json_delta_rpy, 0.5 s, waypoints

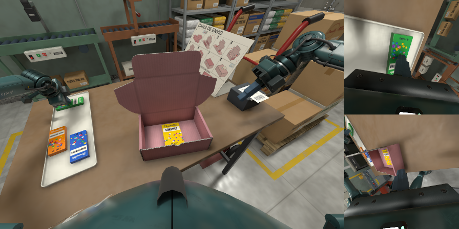R 478 -250 160, -11 64 -76, 15 -75 -65, 0. L 611 519 33, 48 24 -84, 76 37 54, 0. Base. Head 0 46. Camera 110 0 450, 70 0 -72, 0 -100 0

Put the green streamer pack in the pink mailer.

{"right": {"position": {"x": 0.3, "y": 0.3, "z": 0.0}}, "left": {"position": {"x": -43.5, "y": -26.2, "z": -3.9}, "rotation": {"roll": -0.1, "pitch": 0.6, "yaw": 0.0}, "grip": 0.01}, "base": {"forward": 0.1, "left": -0.1, "turn_left": 0.0}}
